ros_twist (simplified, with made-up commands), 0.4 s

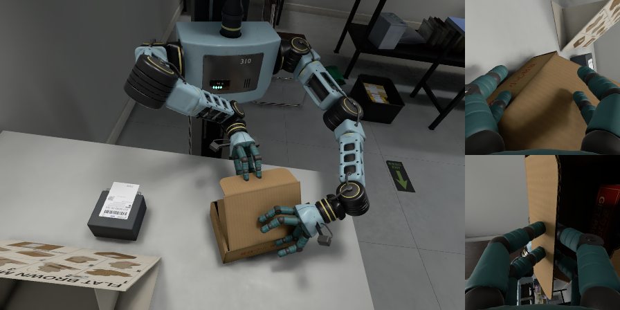R 462 -26 184, 99 3 -16, -16 0 -99, 0, tips 18 -3 129, 19 10 131, -19 10 130, -19 -3 128. L 611 -5 117, 2 -85 -53, -42 -49 76, 83, tips 18 50 131, 19 -50 131, -19 -51 131, -19 50 131. Base. Camera 855 -255 770, -61 25 -75, 26 96 11

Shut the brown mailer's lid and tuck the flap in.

right_twist: {linear: {x: 0.000, y: 0.001, z: -0.001}, angular: {x: 0.00, y: 0.00, z: 0.00}}
right_gripper: {position: 0.000}
right_thumb: {thumb_x: 0.000, thumb_y: -0.002, thumb_z: 0.003}
right_index: {index_x: 0.000, index_y: 0.000, index_z: 0.000}
right_middle: {middle_x: 0.000, middle_y: 0.000, middle_z: 0.000}
right_ring: {ring_x: 0.000, ring_y: -0.001, ring_z: 0.003}
left_twist: {linear: {x: 0.000, y: 0.000, z: 0.000}, angular: {x: 0.00, y: 0.00, z: 0.00}}
left_gripper: {position: 0.083}
left_thumb: {thumb_x: 0.000, thumb_y: 0.000, thumb_z: 0.000}
left_index: {index_x: 0.000, index_y: 0.000, index_z: 0.000}
left_middle: {middle_x: 0.000, middle_y: 0.004, middle_z: -0.002}
left_ring: {ring_x: 0.000, ring_y: 0.000, ring_z: 0.000}
cmd_vel: {linear: {x: 0.000, y: 0.000}, angular: {z: 0.000}}
